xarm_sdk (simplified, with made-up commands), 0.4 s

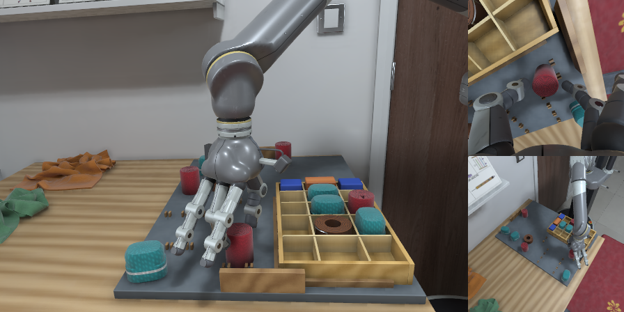R 646 367 91, 1 3 -100, 38 92 3, 62, tips 0 -44 176, 30 124 157, 0 42 178, -30 125 157. Camera 504 932 423, 23 -92 -31, -97 -22 -6
arm.set_servo_cartesian([646.4, 367.5, 90.6, 178.3, 0.2, 157.6])
arm.set_gripper_position(348)
arm.move_thumb(0.0, -43.7, 175.6)
arm.move_index(30.3, 124.3, 157.2)
arm.move_middle(0.0, 41.8, 177.8)
arm.move_ring(-30.3, 124.8, 156.8)

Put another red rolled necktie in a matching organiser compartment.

arm.set_servo_cartesian([646.5, 367.8, 88.4, 178.2, 0.3, 157.5])
arm.set_gripper_position(194)
arm.move_thumb(0.0, -36.4, 175.3)
arm.move_index(30.3, 122.4, 158.5)
arm.move_middle(0.0, 31.6, 177.1)
arm.move_ring(-30.3, 123.3, 158.4)
